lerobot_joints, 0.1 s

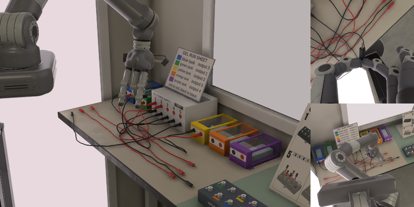R joints -73 59 -71 124 40 70 60, 448 89 997, -12 -12 -99, -39 -91 16, 0, tips 0 -13 158, 30 96 176, 0 8 160, -30 95 176. Torso joints 887. Base. Camera 293 -1493 1590, 13 92 -36, 99 -14 -1
{"j1.pos": -73.3, "j2.pos": 58.6, "j3.pos": -71.1, "j4.pos": 123.8, "j5.pos": 40.4, "j6.pos": 70.4, "j7.pos": 59.8, "grip.pos": 0, "thumb_x.pos": 0.0, "thumb_y.pos": -13.4, "thumb_z.pos": 157.7, "index_x.pos": 30.3, "index_y.pos": 95.6, "index_z.pos": 176.2, "middle_x.pos": 0.0, "middle_y.pos": 8.1, "middle_z.pos": 160.0, "ring_x.pos": -30.3, "ring_y.pos": 95.1, "ring_z.pos": 176.4, "t1.pos": 887.2, "forward.pos": 0.0, "left.pos": 0.0, "turn_left.pos": 0.0}

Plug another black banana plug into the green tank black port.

{"j1.pos": -81.3, "j2.pos": 59.4, "j3.pos": -69.8, "j4.pos": 121.7, "j5.pos": 38.6, "j6.pos": 72.0, "j7.pos": 61.4, "grip.pos": 0, "thumb_x.pos": 0.0, "thumb_y.pos": -8.3, "thumb_z.pos": 154.5, "index_x.pos": 30.3, "index_y.pos": 95.5, "index_z.pos": 176.3, "middle_x.pos": 0.0, "middle_y.pos": -0.4, "middle_z.pos": 154.8, "ring_x.pos": -30.3, "ring_y.pos": 95.0, "ring_z.pos": 176.5, "t1.pos": 888.8, "forward.pos": 0.1, "left.pos": 0.0, "turn_left.pos": 0.0}
